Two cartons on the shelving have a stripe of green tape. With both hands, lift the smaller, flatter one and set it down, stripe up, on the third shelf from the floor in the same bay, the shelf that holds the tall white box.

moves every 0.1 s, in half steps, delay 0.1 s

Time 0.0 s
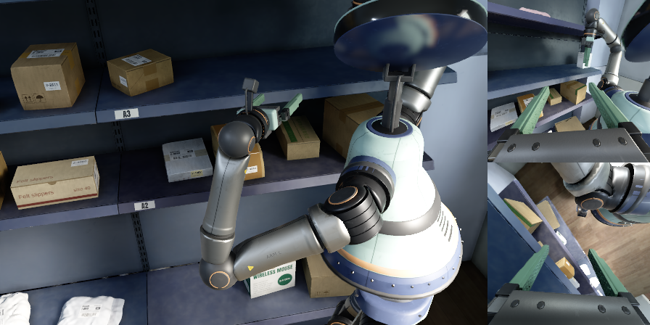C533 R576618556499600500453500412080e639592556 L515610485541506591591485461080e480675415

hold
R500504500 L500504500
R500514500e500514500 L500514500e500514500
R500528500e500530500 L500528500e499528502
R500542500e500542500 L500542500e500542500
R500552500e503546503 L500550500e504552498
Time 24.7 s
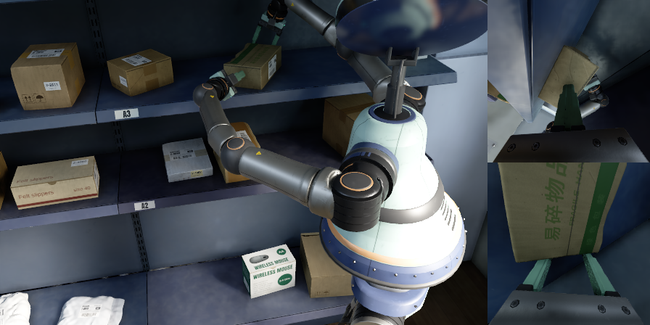C533 R508641649464590525413458526056e578619593 L492639591541512590453418532000e491641470

R498504514514494493500 L506504487
R511502525514496493500 L499502476e477496471
R535494529 L490498458502502501500
R562490523503498500500 L491494445502504501540
R585490511499498502500 L494492438500506500540
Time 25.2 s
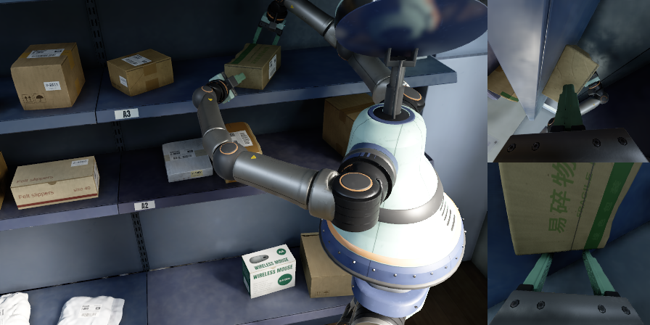C533 R512641654467589532410460519056e583620595 L491639584543511590453418533000e484641460

R599494496496498502500 L498490436500506500540
R602494478494498501500 L501486436500506500540
R596492460493498502500 L504484433500506500539
R580494439493498502500 L508484431500506500500
R562496422492498501500 L511486434502506501500
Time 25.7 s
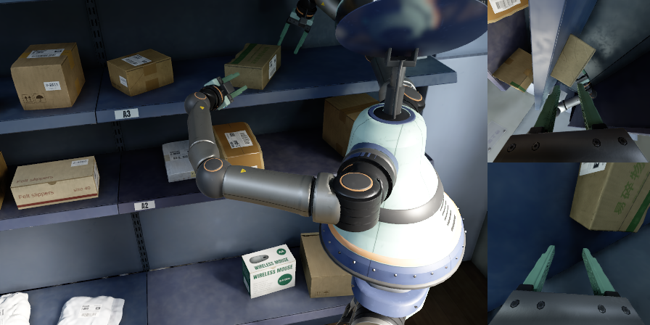C533 R536639650465589528411459519056e605625599 L491636568546511588454418535039e478641446

R543496408492498501500 L511488439502506501500
R526494400492498501500 L511490446500506500500
R516496399493498502500 L510490454500506500500
R509496408493498502500 L509490464
R503498427 L506494474500502500500
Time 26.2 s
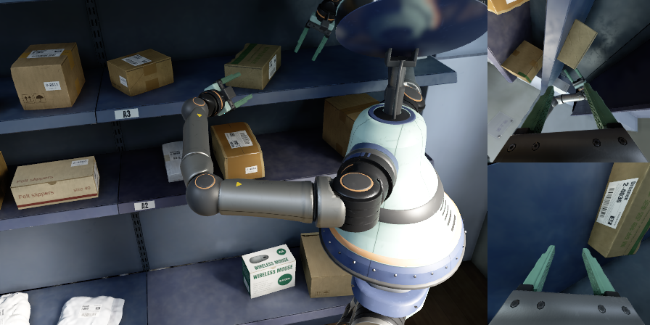C533 R547638623462590522411458520056e622631597 L494632552551511585456418536060e475640430

R501498452 L503498484500502500500
R499500476497500500500 L502500494
hold
L500500500
hold
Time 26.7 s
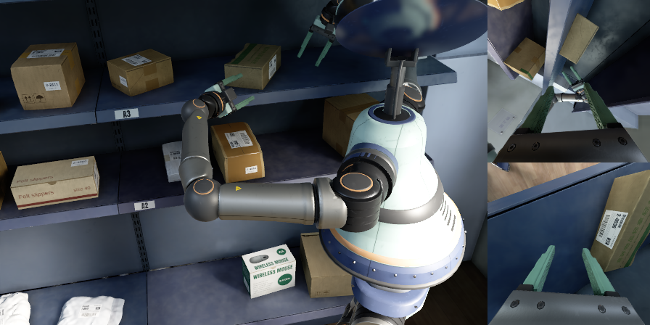C533 R547638614462590520412458521056e623632597 L495632549552511585457418537060e474640428

hold
hold
hold
hold
hold
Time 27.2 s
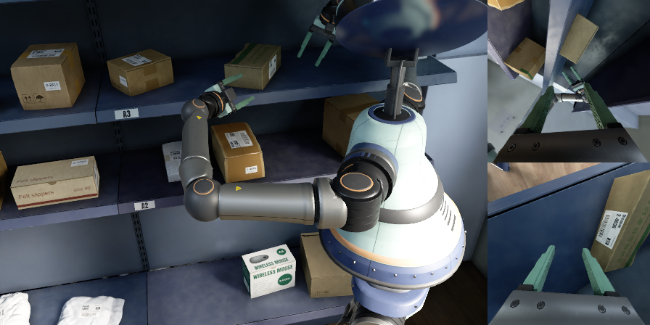C533 R547638614462590520412458521056e623632597 L495632548552511585457418537060e474640428

hold
hold
hold
hold
hold
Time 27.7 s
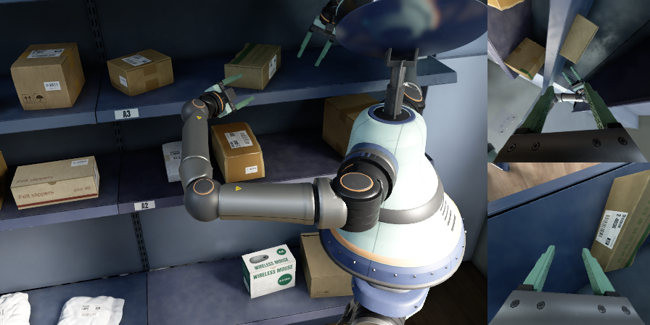C533 R547638614462590520412458521056e623632597 L495632548552511585457418537060e474640428

done
